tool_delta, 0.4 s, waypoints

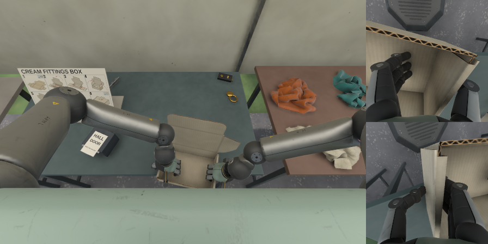R 147 783 161, -19 98 10, -96 -20 20, 4, tips 0 -9 142, 23 12 145, 0 12 145, -23 12 145. L -78 789 193, -5 100 0, -100 -5 4, 66, tips 0 42 145, 23 -41 147, 0 -41 147, -23 -40 147. Base. Head 0 60. Camera 1612, 0 87 50, 100 0 0

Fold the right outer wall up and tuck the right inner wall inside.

R501501501508500501496t500507498i500492497m500492498r500491497 L500503506497500500499t500500500i500503500m500502501r500498500 B500500500
